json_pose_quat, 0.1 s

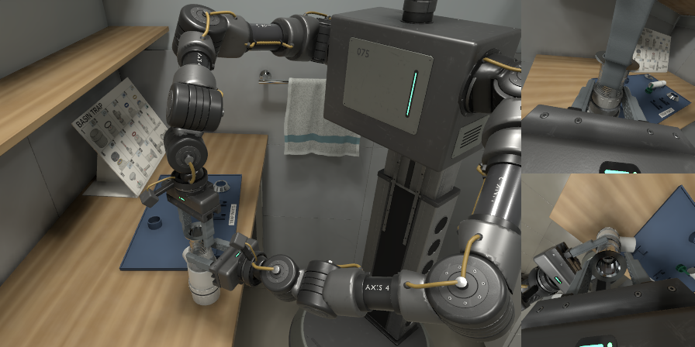R 584 -67 194, 0 0 -100, 24 -97 0, 57. L 583 -66 148, 38 -91 -14, -92 -39 1, 47. Base. Camera 815 502 729, -48 -69 -54, -81 58 -2
{"right": {"position": [0.584, -0.067, 0.194], "rotation": [0.002, 0.993, 0.120, -0.002], "gripper": 0.057}, "left": {"position": [0.583, -0.066, 0.148], "rotation": [0.366, 0.630, -0.415, 0.545], "gripper": 0.047}, "base": [0.000, 0.000, 0.000]}

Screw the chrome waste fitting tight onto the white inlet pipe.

{"right": {"position": [0.584, -0.068, 0.194], "rotation": [0.001, 0.991, -0.137, -0.003], "gripper": 0.047}, "left": {"rotation": [0.365, 0.629, -0.415, 0.546], "gripper": 0.038}}
